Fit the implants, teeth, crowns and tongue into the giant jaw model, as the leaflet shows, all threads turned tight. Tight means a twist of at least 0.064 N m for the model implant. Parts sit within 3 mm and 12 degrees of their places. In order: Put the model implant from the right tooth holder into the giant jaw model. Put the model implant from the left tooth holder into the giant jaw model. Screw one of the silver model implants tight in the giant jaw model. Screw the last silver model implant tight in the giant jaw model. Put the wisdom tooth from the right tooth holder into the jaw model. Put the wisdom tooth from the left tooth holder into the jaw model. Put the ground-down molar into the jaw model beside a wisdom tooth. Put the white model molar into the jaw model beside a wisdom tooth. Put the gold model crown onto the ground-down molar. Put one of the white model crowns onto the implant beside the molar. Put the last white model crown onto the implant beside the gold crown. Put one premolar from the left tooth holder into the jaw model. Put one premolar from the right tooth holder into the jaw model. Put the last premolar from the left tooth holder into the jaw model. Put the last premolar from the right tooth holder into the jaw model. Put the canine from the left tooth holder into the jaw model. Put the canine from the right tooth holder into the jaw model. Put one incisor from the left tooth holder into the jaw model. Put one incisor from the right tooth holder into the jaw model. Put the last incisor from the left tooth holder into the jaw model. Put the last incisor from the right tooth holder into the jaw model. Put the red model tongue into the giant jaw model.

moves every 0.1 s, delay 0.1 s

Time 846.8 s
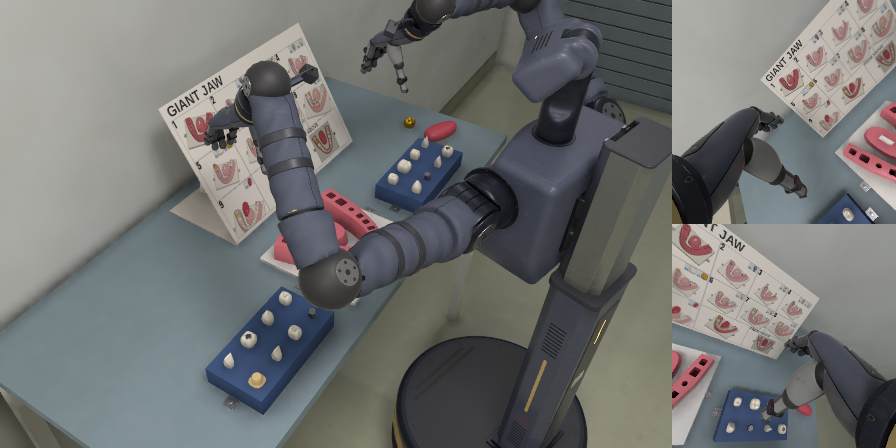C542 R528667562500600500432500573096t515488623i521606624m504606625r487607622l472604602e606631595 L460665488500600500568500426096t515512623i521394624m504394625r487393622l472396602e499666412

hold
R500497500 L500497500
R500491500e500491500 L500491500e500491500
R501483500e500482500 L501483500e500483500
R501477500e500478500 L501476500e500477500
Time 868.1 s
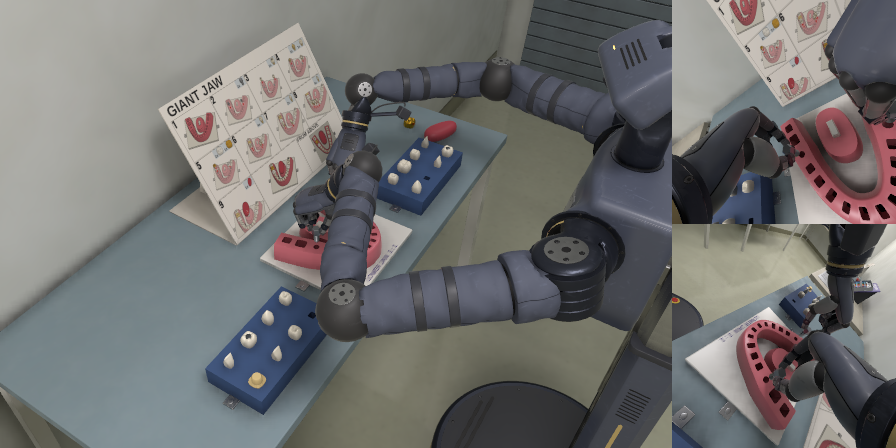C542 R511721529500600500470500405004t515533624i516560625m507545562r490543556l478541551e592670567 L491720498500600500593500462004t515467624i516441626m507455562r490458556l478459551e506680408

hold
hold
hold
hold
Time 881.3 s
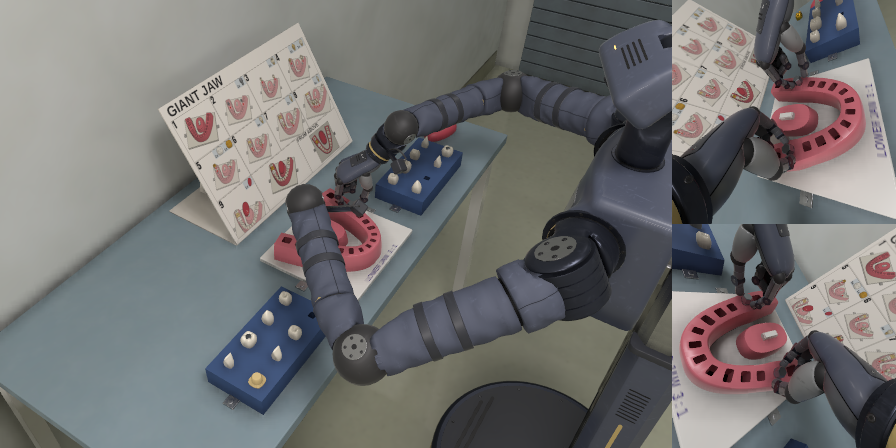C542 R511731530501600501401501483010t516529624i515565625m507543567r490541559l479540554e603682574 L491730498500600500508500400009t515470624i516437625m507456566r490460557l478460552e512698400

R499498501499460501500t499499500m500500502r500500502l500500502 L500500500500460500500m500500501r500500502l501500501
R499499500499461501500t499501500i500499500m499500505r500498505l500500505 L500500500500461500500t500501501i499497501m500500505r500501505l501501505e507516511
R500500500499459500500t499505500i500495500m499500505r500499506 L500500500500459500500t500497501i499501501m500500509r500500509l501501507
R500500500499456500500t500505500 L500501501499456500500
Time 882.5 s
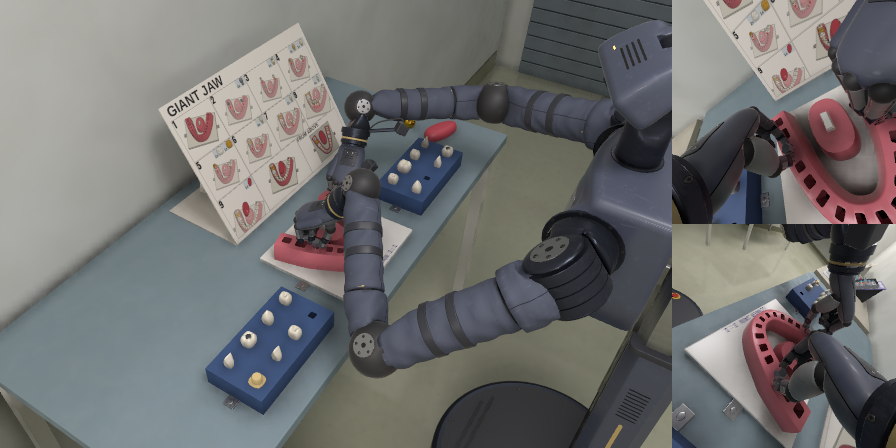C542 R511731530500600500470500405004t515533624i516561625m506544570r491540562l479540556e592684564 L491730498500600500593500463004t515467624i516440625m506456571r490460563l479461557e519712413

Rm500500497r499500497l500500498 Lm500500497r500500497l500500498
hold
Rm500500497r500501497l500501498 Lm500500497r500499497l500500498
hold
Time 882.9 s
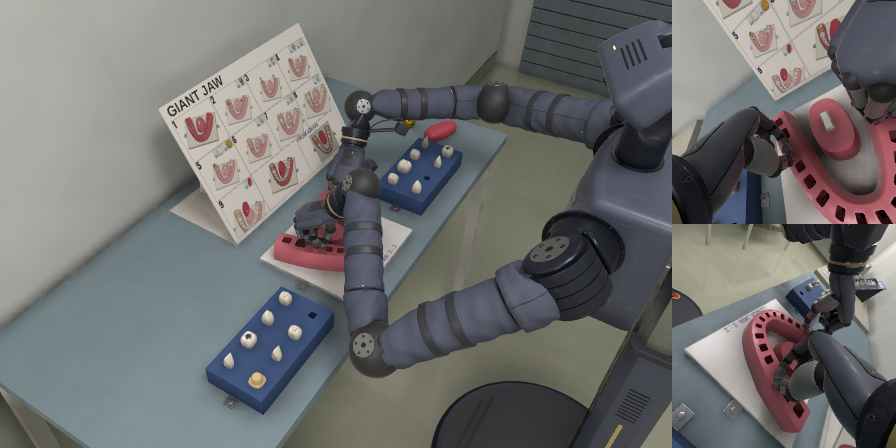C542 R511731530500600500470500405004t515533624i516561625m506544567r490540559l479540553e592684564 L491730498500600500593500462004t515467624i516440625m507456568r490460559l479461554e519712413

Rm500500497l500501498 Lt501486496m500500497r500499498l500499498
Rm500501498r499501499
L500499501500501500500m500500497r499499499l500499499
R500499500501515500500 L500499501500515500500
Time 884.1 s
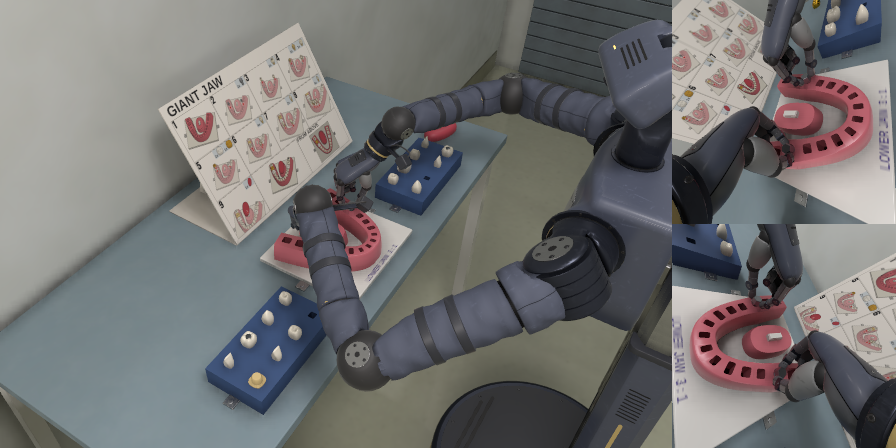C542 R511731530501600501401501485004t516533624i516561625m506545562r490543556l478541551e604684574 L491730498500600500506500400004t514467624i516440625m507455563r490458556l478458551e514701400

R500500501500549501500 L500499500500548500500
R500500501500552501500 L500499500500551499500
R500500501501552500500t500510497i501489496 L501500500500552499500t502489497i502511497
R500500500501537500500t500504499i501495499e476501477 L501499500500538500500t501495499i501505499
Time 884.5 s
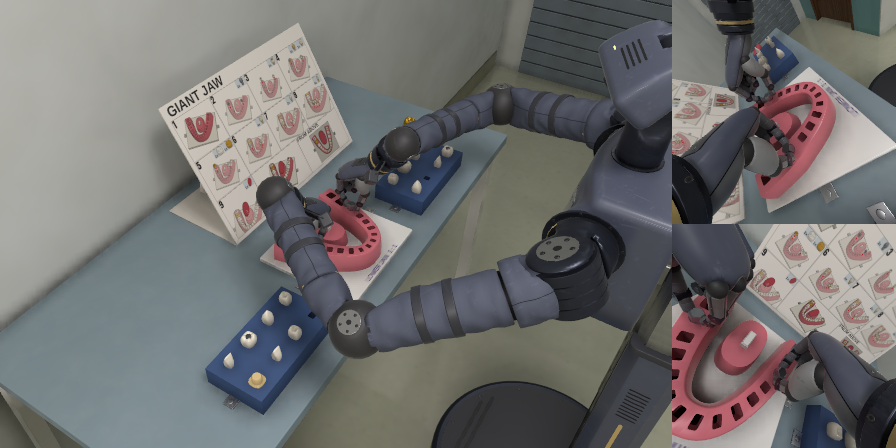C542 R511731530500600500418500557004t516533624i516561625m506545562r490543556l478541551e597687568 L491730498500600500437500422004t514466624i516439625m507455563r490458556l478458551e510696412

R500499500500516500500t499500500i500501500 L501499500500517500500t500501500i500499500
R501499501500487499500t500499500i500502500 L501500500499487500500t499502500i500499500
R501500500500461499500t501498500i500504500 L501500500499460500500t499503500i500497500
R501500500500449500500i500503500 L501500499499450500500e504510454
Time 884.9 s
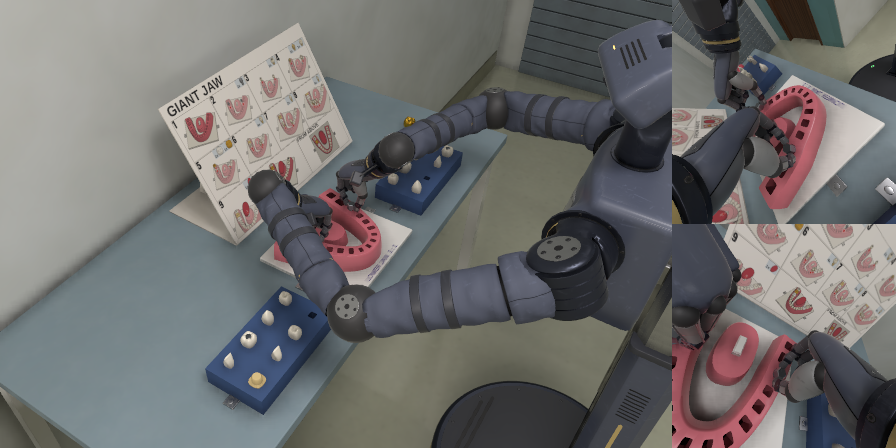C542 R511731530501600500421500562008t516531624i516562625m506545562r490543556l478541551e592687564 L491730498500600500433500426008t515469625i516438625m507455563r490457556l478458551e510694418

R501500500500448500500 L501500499500449500500t500503500
R500499500500451500500t499499500m500499504r500498504l500500502e519486518 L501500500500452500500m500501505r500502503l500501501
R500499500499455500500t499499500i499501500m500499506r500499504l500499503 L501500501501457500500m500501506r500502506l501502505e510517484
R500499500498458501500t499499500m500500506l500499503 L501500501501459500500i499499500m500502506l500501504e516532499
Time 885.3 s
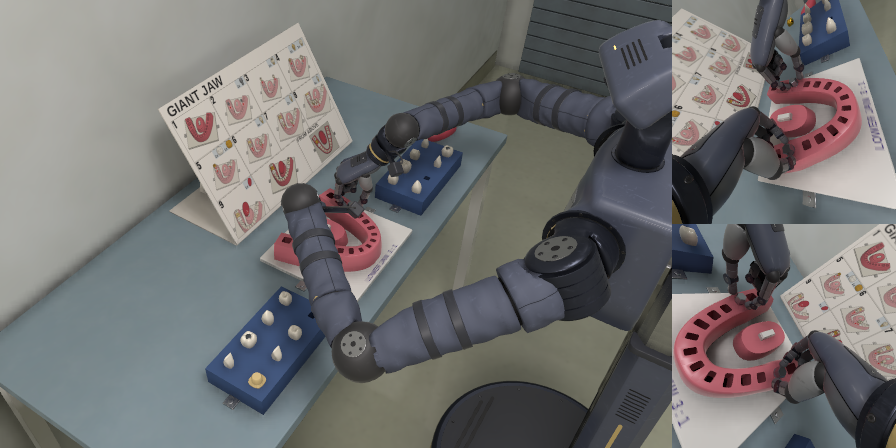C542 R511731530501600502400501491010t516529624i516565625m506544565r490542558l478541552e603684573 L491730498500600500501500400011t514472625i516435625m507456566r490459558l478459552e512697401

R500500500498459501500t500499500m500500505r500500503l500500503 L500501500500459500500m500502504l500501502e516531507
R499499500499459501500t500499500m500500505r500500503l501499504 L500500500500459500500m499501504r500500502l501501504
R499499500499459500500t499505500i500496500m500500505r500498506l501499505 L500500500499458500500t501494500i501505500m499499504r500500504l501501505
R500500500500456500500t499505500l501499504 L500501499499456500500r500500504
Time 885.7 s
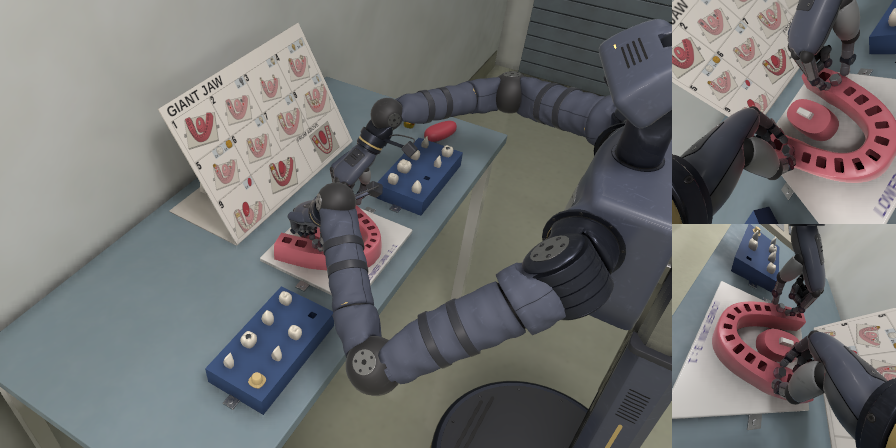C542 R511731530501600501424501435011t515529624i515566625m507543572r490542562l478540557e603682573 L491730498500600501559501419011t514472625i515434625m506458572r490460563l479461557e517708403

R500500500500455500500i501495500 L500501500499456500500t500494500i500505500m500499502
R500500499499469500500t500501499i500497499 L500501500499469500500t501497499i500502499
Rt501506498i501493498m500500499r500500499l500500499 Lt502492497i501508497m500500499r500500499l500500498
R500500501501514500500t502512496i502490496m500500497r500500497l500500497 L501500500499513500500t502486495i502512496m500500497r500500497
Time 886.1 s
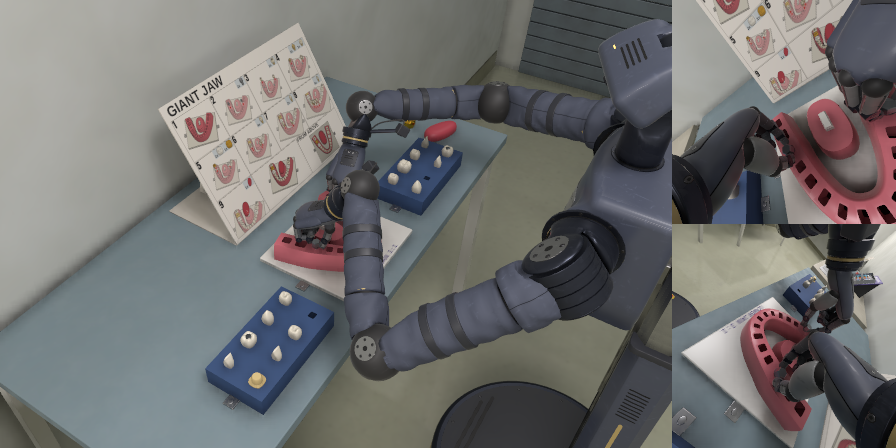C542 R511731530500600500467500405006t515532624i515562625m507544574r490540566l479539560e593684565 L491730498500600501592500460006t515469625i516439625m506456574r490460566l479461560e519713412

R500500501501535500500t502514496i502488496l501500497e524498522 L501500500499535500500t502485495i502512496l501500497
R501499500500543501500t501513496m500500497r500500497 L501500500500544500500m500500497r500500497l501499497
R501499500500542501500m500500497r500500497l501501498 L500500500500542500500m500500497r500500497
R500499500500540501500m500500497l500500498 L500500500500540500500m500500497r500500497l501500498
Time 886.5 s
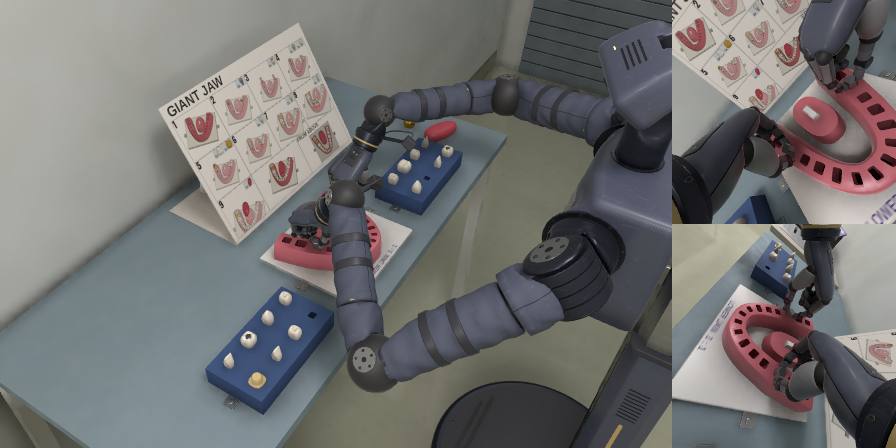C542 R511731530501600501426501433004t515534624i516562625m507544570r490540562l479539557e600683572 L491730498500600500561500421004t515467624i516439625m506456571r490460562l479460556e518710405

R500499500500541501500m500500497r500500497l500500498e508508503 L500500500501541500500m500500497r500500497l500500498
R500499500500543500500m500500497l500500498 L500500500501543499500
R500500500500545500500m500500497r500501497l500501498 L500500500500545500500m500500497r500499497l500500498
R500500500500549500500 L500500500500548500500
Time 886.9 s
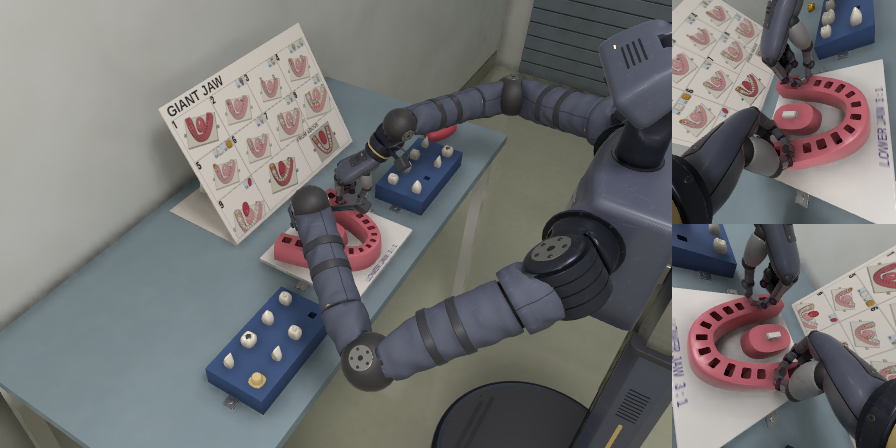C542 R511731530501600501401501490004t515534624i516562625m507544567r490540559l479540554e604685574 L491731498500600500501500400004t515467624i516439625m506456567r490460559l479460554e515705402

R500500500500552501500m500500497r500501498l500501498 L500500500500551500500m500500497l500499498
R499500501500554500500 L500500500500554500500
R499499501501548500500t501508498i501492498m500500499 L501500500500549500500t501491498i501508498r500499499
R500499501501530500500t500502500i500499500m500500501r500500501l500500501 L500499500500529500500t500498500i500502500m500500501r500500501l500501501
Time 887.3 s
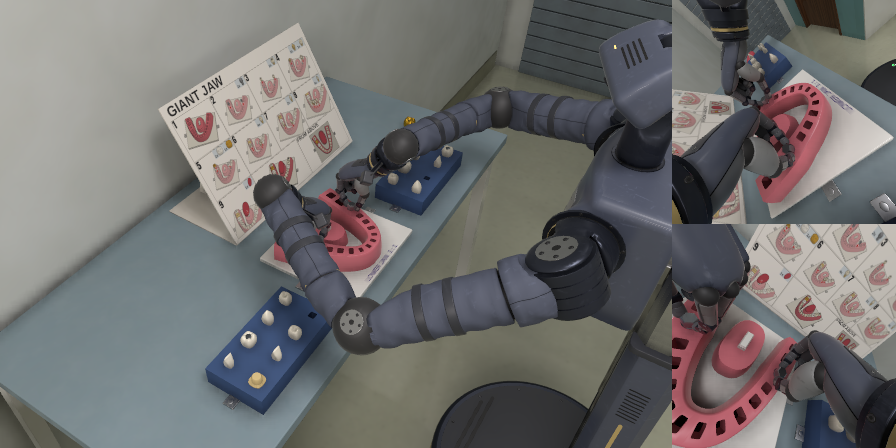C542 R511731530500600499422500563004t515533624i516561625m507544563r490541557l478541552e596688566 L491731498500600500431500428004t515467624i516439625m506456564r490459557l478459552e512699416

R500499500501505499500t500500499i500502500m500500502 L500499500500504500500t500501500i500499500r500500501
R500500500501476499500t501499499i500503500e513495515 L501500500499476500500t500502500i500498500
R501500501500454499500 L500501500499454500500t500502499i500498499
R502500501500446499500i500501500e529491528 L500500500500446501500i500498500
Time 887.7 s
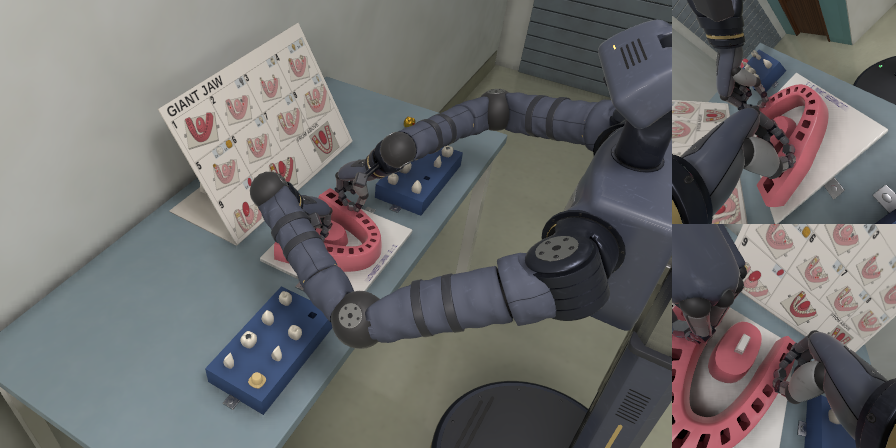C542 R510731530500600501416500555008t515531624i516563625m507544565r490541558l478541553e594688564 L491731498500600499439500421007t515469624i516437625m506456565r490459558l478460553e512698418

R501500500499447500500e524487523 L501499500501447501500t500501500
R500499500499452500500 L501499500501452500500t500501500m500500501e512518478
R500499500499457500500t499500500 L501500500501457500500
R500500500499458500500 L500501500500459500500t500501500m500501503r500501503l500500503
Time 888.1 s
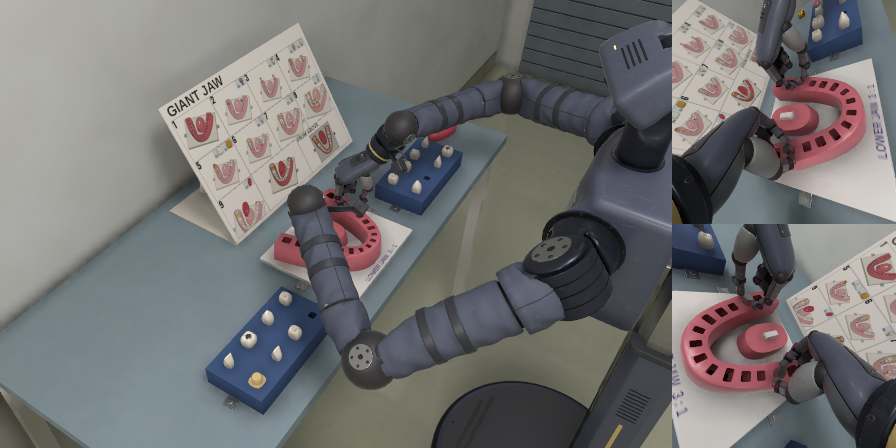C542 R511731530501600501402501482008t516531623i516564625m507544565r490541558l478541553e603684574 L491730498500600500510500401010t515471624i516436625m506456565r490459558l478460553e515706404

R500500501499459500500t500498501m500500502r500500502l500500502 L500500500500460500500i499499500m500502504r500501504e507512504
R500500500499459500500t500499501m499500509r500499508l501498507 L500499500500460500500t500499501i499501500m500500508r500501507l501500506
R500500500499457500500t500503501i500497501 L500500500500457500500t500497500i500504500
R500500500499454500500i499502500 L500501501499454500500t500496500i500504500
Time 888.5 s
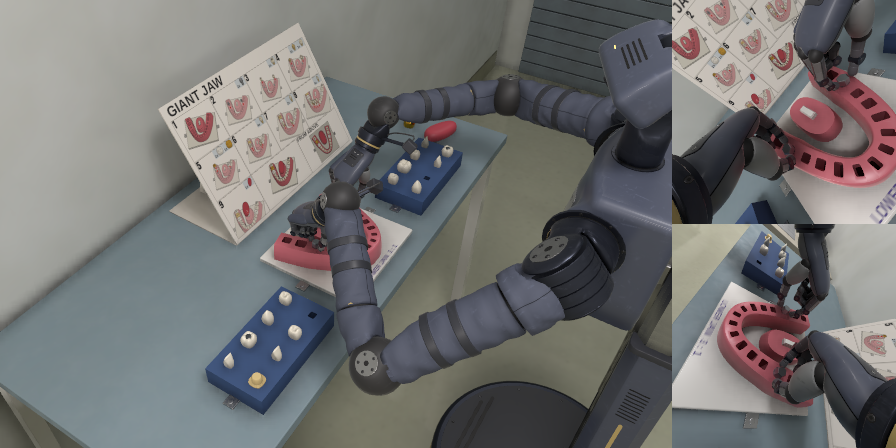C542 R511731530501600501431501428009t515530624i516564625m506543571r490540563l479539557e602684572 L491730498500600500566500425009t515471624i515435625m507457572r490460564l479461558e519711404

R500500500499462500500t500505500 L501500501499462500500t500495500i500505500l500500501
R500500500500479500500t500503499i500494499 L501500501499479500500t501497499i500503499
Rt501508497i502489498m500500497r500501498l500500498 L501500500499493500500t501492497i501507497m500500498r500499498l500500498
R500499499500498500500t501511496i502487496r500500497 Lt502487496i502512496m500500497r500500497
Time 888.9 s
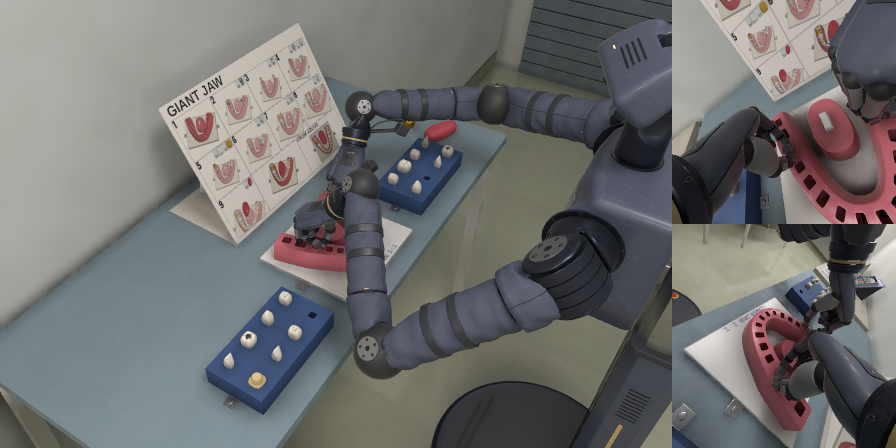C542 R511731530500600500470500405005t515533624i515563625m506544574r490540566l479539560e593685564 L491730498500600500592500462006t515469624i515439625m506456574r490460566l479461559e521715414

Rm500500497r500500497l501500497 L500500500500500500500i502512496m500500497l501500497
Rt501512497i501489497m500500497r500500497 Li502512496m500500497r500500497
Rt501513496m500500497r500500497l501501497 Lt501487496m500500497r500500497l501499498
Rm500500497r500500497 Lm500500497r500500497l500500498
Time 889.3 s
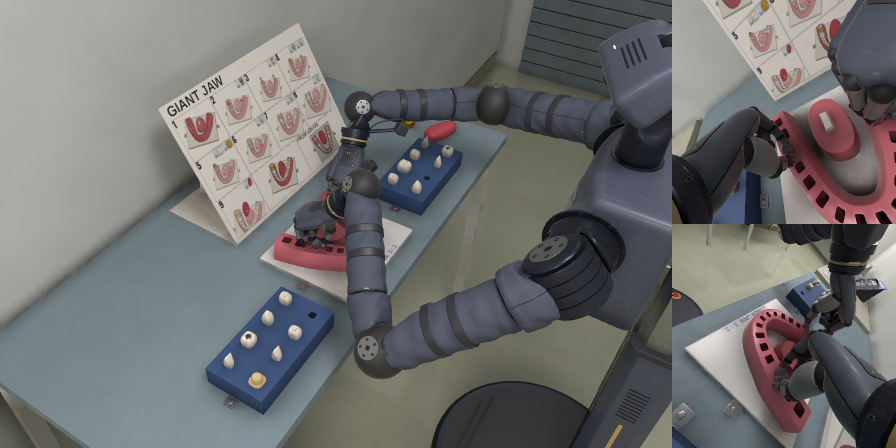C542 R511731530500600500470500404004t515533624i515561625m506544570r491540562l479539556e592685564 L491731498500600500593500462004t515468624i516440625m507456570r491460562l479461556e521715415

Ri502488496m500500497r500500497l500500498 Lm500500497r500500497l500500498
R500499500m500500497r500500497l500500498
Ri502487496m500500497l500500498 Lm500500497r499499498l500499498
Rt501514496m500500497r499501498l500501498
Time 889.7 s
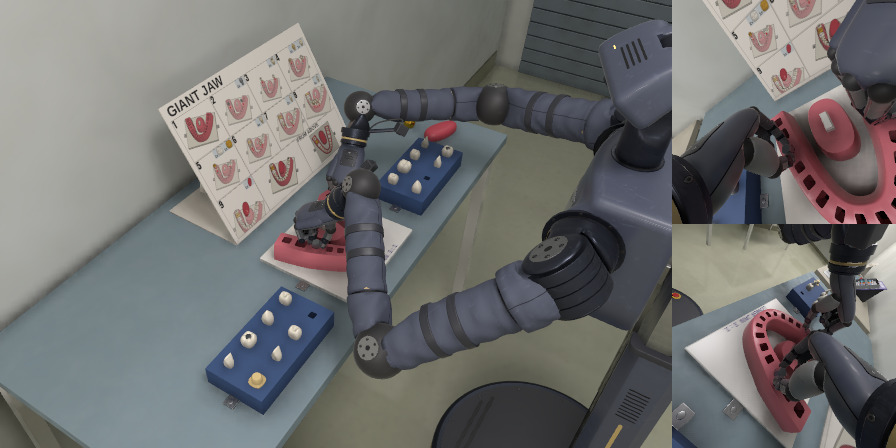C542 R511731530500600500470500404004t515534624i516561625m506544566r491540558l479540553e592685564 L491731498500600500593500462004t515467624i516440625m507456567r491460559l479460554e521715415

Lm500500497r500499498l500499498
hold
R500499500501504500500m500501499r500502499l500501499 L501499500500503500500
R500499500501521500500 L501500500500520500500m500499499r499499499l500499499
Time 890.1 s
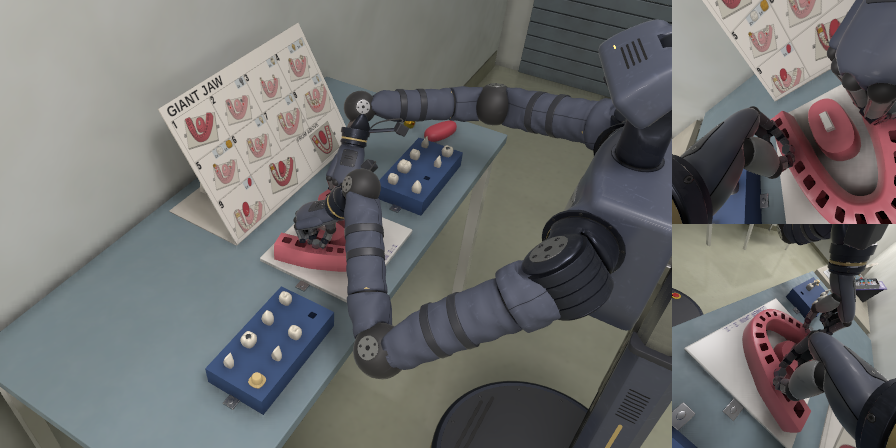C542 R511731530500600500470500405004t515534624i515561625m506545564r490541557l479541552e592685564 L491731498500600500592500462004t515467624i516440625m507456564r490459557l478459552e521715415

R500499501500538500500e527498524 L500500500500538500500
R501499501500544501500 L500500499500544500500
R500500500500542501500 L500500500500543500500
R500500500500541501500e515504509 L500500500501541500500
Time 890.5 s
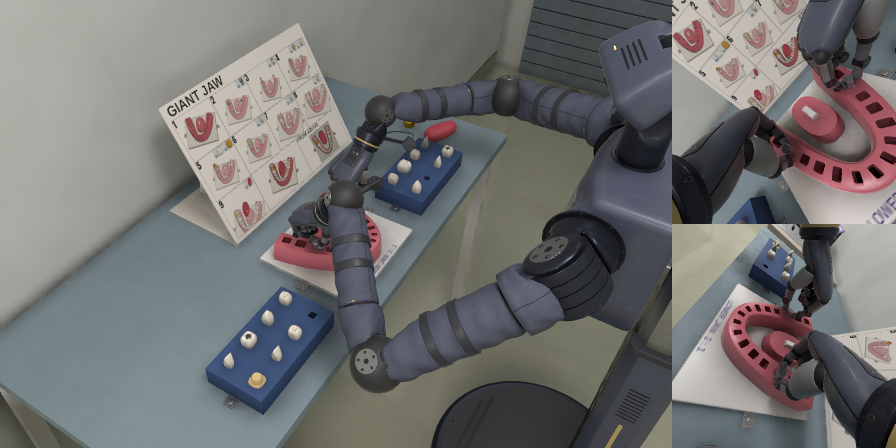C542 R511731530501600501425501434004t516534624i515562626m506546563r490543556l478542551e601684572 L491731498500600499559499419005t515467624i516440625m507455563r490458556l478458551e519712406

R500499500500541501500e508512502 L500500499501541500500
R500499501499542500500 L500500500500542500500
R500500501500545500500 L500500500500544499500
R499500500501549500500 L500500500500548499500
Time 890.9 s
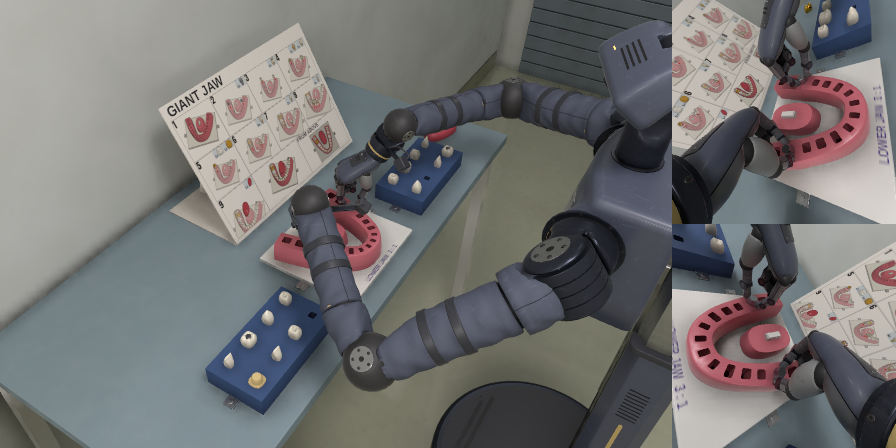C542 R511731530501600500400501492004t516534624i515562626m506545563r490543556l478542551e605686574 L491731498500600499500499400005t515467624i516440625m507455563r490458556l478458551e516707403

R499500501500552500500 L500500500500552500500
R500499501500554500500 L500500500500554500500
R500499501501547500500t500508497i501492497e472503473 L500500500500547499500t501493498i501507498r500499500
R500499501501527500500t500501500i500499500 L500499500500527499500t500499500i500501500r500499500
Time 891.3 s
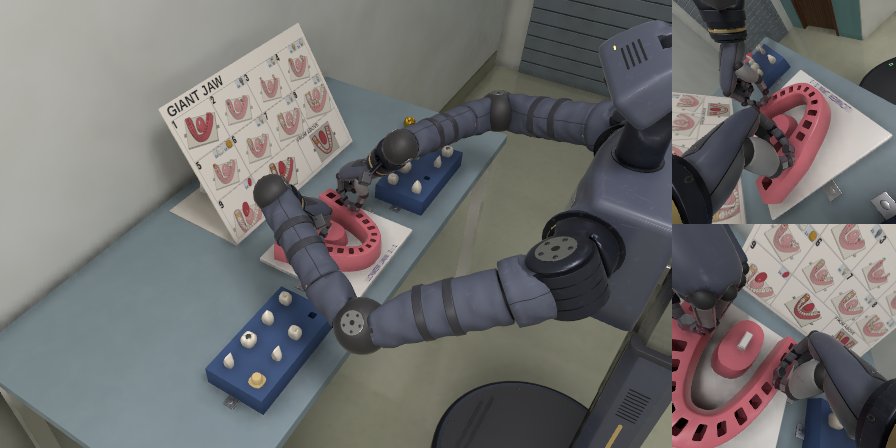C542 R511731530500600500423501564004t516534624i515561625m506545563r490543556l478542551e595690565 L491731498500600500430500429005t515467624i516440625m507455563r490458556l478458551e512700417

R500499501501502500500t500499500i500502500 L500499500500502500500t500501500i500499500r500501500
R500499500500473500500t500499500i500503500 L501500500499473501500t499502500i500498500r500501500
R501500500500452499500t500498499i500504500 L501500500499453501500t499502500
R501500500500445499500t500498499e529490528 L500500500500446500500
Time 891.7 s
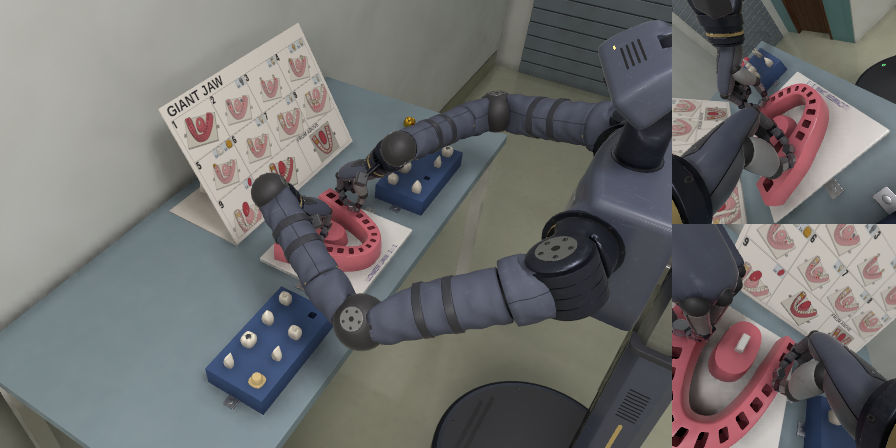C542 R511731530501600500416500554009t516531625i516563625m506545563r490543556l478542551e594690564 L491731498500600500440500420008t515469624i516437625m507455563r490459556l478458551e512700418

R500500499499446500500t500498500e524486523 L500500500500447500500i500499500m500500502r500500502l500501501
R500500499499452501500t500498500m500500502r500498502l500499502 L501500500501453500500t500501500
R500499500499457501500t499499500m500498507r500498506l500498505 L501500500501458500500l500500501e512518490
R500499500499459500500t499499500m500499504l500499504 L500500500500459500500m500501501
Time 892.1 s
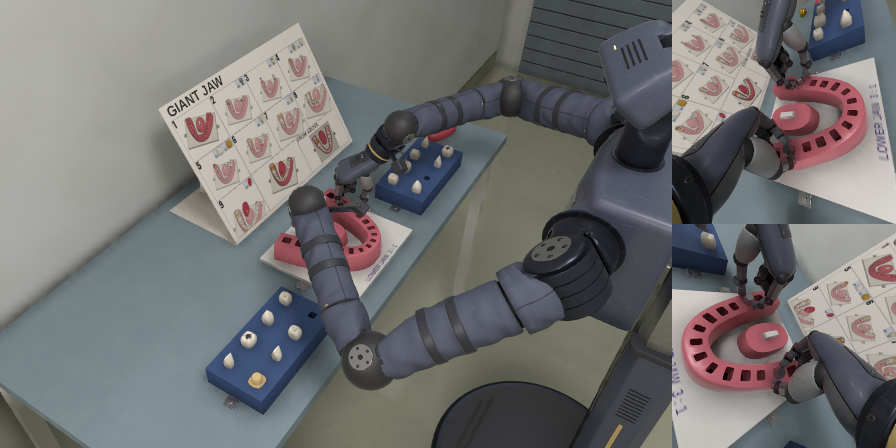C542 R511731530501600502402501481012t516528624i515566626m506545564r490541557l478541552e604685573 L491731498500600500511500401010t515471624i516436625m507455565r490459558l478459552e515705403

R500499501499459500500m500499506 L500500500500459500500t500501500i499499500m500500502r500500503l501502503
R500500500498458500500t500503500i500496500m500500506r500500505l501499505 L500500500500459500500t500497500i500502500m499501509r500501508l501502508
R500500499499456500500t500505500i500495500m500500506 L500501500500457500500t500496500i500504500l501502507
R500500499499454500500i500494500 L501501501499454500500
